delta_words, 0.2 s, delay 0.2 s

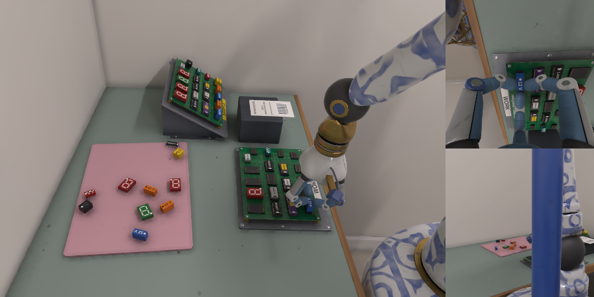R 214 556 520, -4 100 1, -86 -4 51, 17, tips 0 -14 133, 13 9 131, -16 10 133. Base. Camera 594, 4 63 78, 100 -6 0

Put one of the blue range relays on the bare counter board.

R down 4 close 15t500503498i498496498m500500500 B500500500
